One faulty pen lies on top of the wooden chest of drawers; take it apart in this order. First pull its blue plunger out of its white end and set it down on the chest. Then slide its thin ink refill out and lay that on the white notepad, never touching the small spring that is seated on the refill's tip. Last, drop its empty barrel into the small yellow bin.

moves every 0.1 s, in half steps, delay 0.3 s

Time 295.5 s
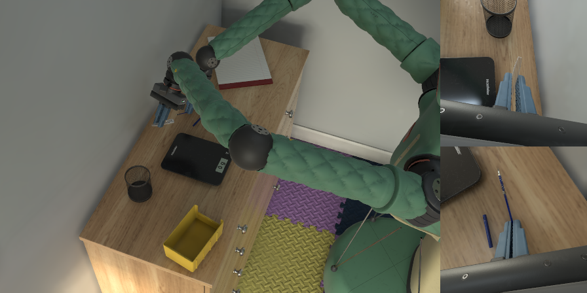C551 R478887600468584457420500560001e602794676 L456858557465580451418500558009e531779477

R554486600519472488500 L533496393507500493500e512512394
R557496608522470489500 L532498391507500493500e517516394
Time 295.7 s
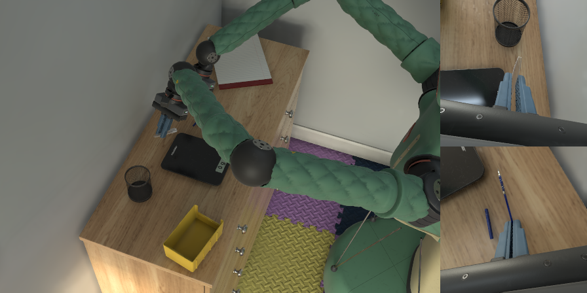C551 R480883605472586458417500556001e604793678 L459858546467583455419499558009e532777464

R559498612523470491500 L533496389507498493500e523516392
R559496607523470491500 L535494392507498493500e527518399
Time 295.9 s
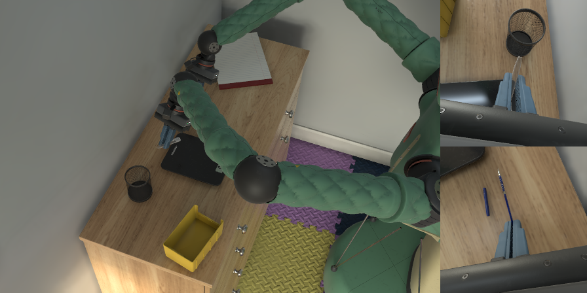C551 R485881614478590461413500549001e608792681 L462858534469585457418499558009e533776451

R562498612523470491500 L535496389509500492500e532522396
R560496609524470493500e527516525 L534496390509500492500e535526396
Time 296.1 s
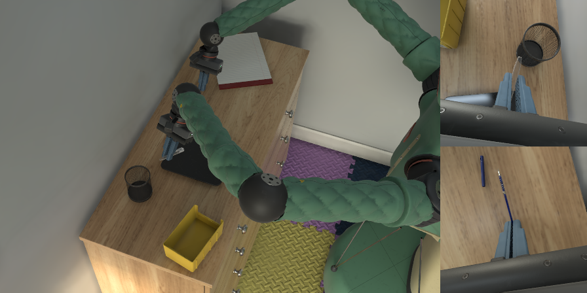C551 R490881625485593466408499539001e613791685 L466858523470586459418499558009e536777438

R559496612525470494500e532526532 L534496390507500493500e538536397
R558498610526470496500e532520530 L533496393507500493500e535562396
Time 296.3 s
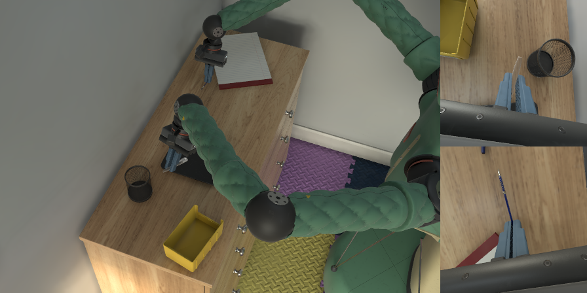C551 R496881636491596472404499529001e617790688 L469858512473588462418500558009e540778426

R558500610524470497500e534508524 L533496393507500493500e539568396
R553504601522472498500e533520527 L532496391507498493500e547556405
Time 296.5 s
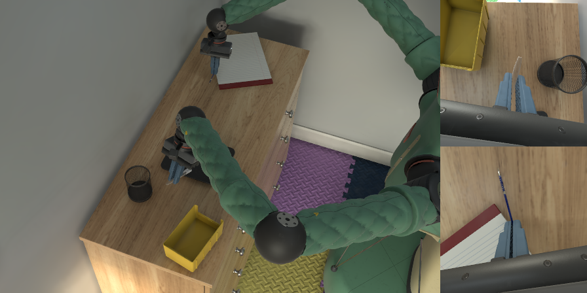C551 R502880647495598479402499519001e622790692 L473858501475590465418500558009e545780414

R549514592521474499500e530538531 L533496393509500495500e554544413
R536530567516482500500 L533496400506500494500e553540423
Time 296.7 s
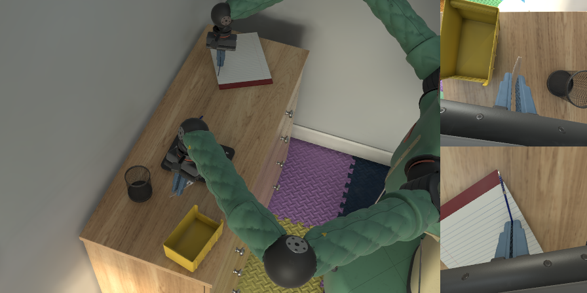C551 R508880659498599487400499508001e627792696 L476858490477592468418500558009e550785401

R522540540509490499500 L529494410506500494500e549538435
R509536515504496500500 L520496434504500495500e534530456
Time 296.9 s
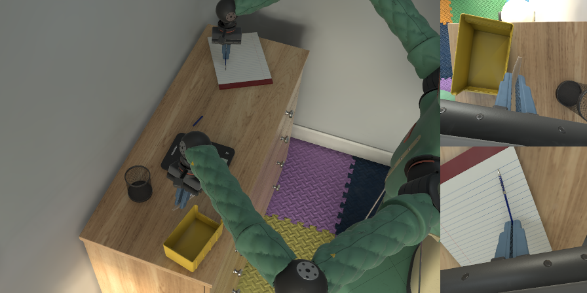C551 R513881669500600495400499499001e632792699 L479858479479593471418500558009e556791390

R503522505 L512498458503498498500e519518477
R501508502 L507496481
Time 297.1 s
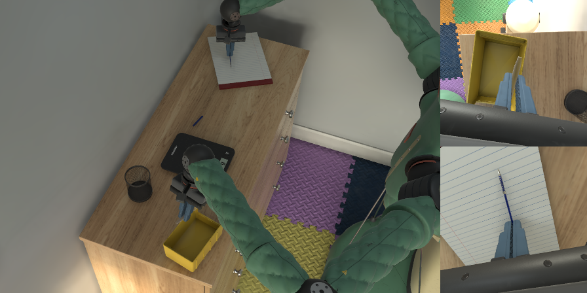C551 R516885675500600499400500493001e636795702 L483857469480594473418500558009e563796380

R503502501500500500517 L507496496500500500500
hold
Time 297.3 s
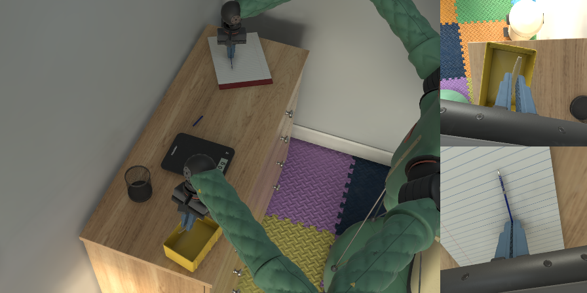C551 R517888676500600500400500492001e636797703 L484857463482595475419500558009e568800374

L503496501
hold
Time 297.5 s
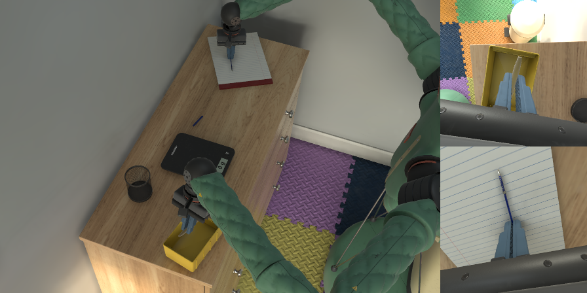C551 R516889676500600501400500491001e636797703 L484858461482595475418500557009e570801372

hold
hold
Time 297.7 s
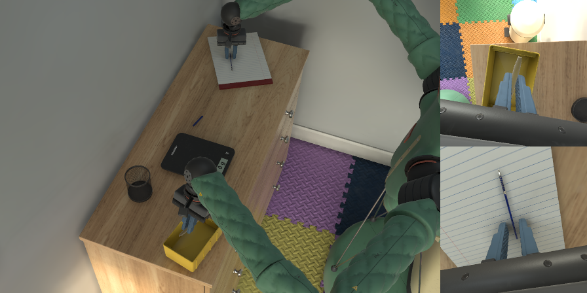C551 R516889676500600501400500491018e636797703 L485857461482595475418500558009e570801372

R503496501
R503488501
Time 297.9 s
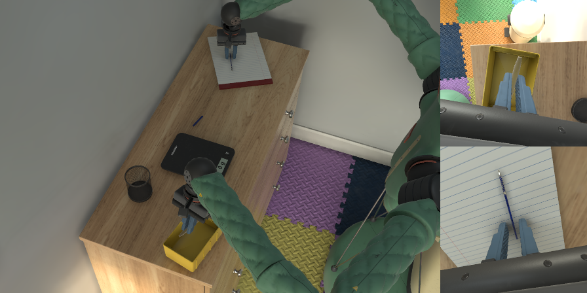C551 R516889676500600501400500491018e636797703 L485858461482595475418500558009e570801372

R501472502
R501446506
R503426512e499480494
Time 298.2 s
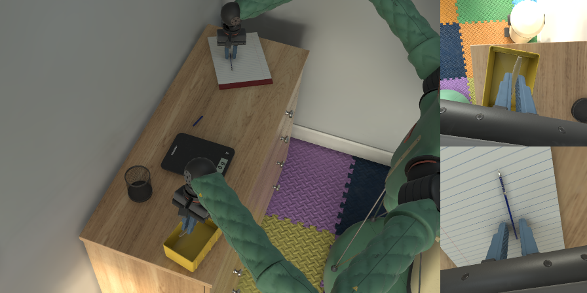C551 R516889676500600501400500491018e636797703 L485858461482595475418500558009e570801372

R503416520e500476493
R500420523e498478492
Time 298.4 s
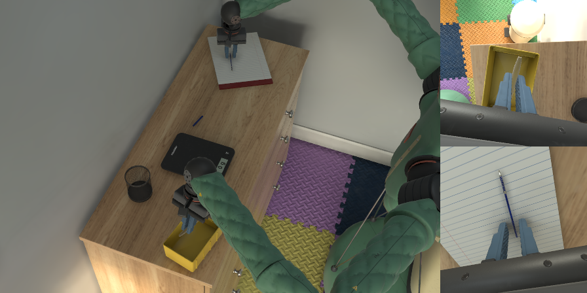C551 R516887676500600501400500492018e636797703 L484858461482595475418500558009e570801372

R501438521e493488493
R501462513e491494494
